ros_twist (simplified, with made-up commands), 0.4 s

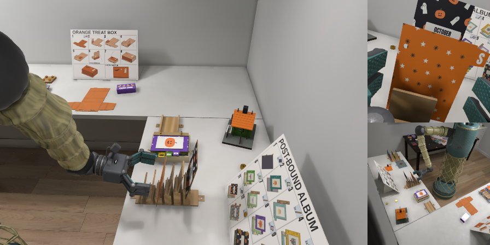R 757 -445 990, 74 -64 -22, -66 -75 -1, 112. Base. Camera 526 -903 1603, 48 61 -63, 78 -62 -1

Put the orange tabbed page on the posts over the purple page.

twist: {linear: {x: 0.026, y: -0.026, z: -0.015}, angular: {x: -0.01, y: 0.00, z: 0.00}}
gripper: {position: 0.112}
cmd_vel: {linear: {x: 0.000, y: 0.000}, angular: {z: 0.000}}
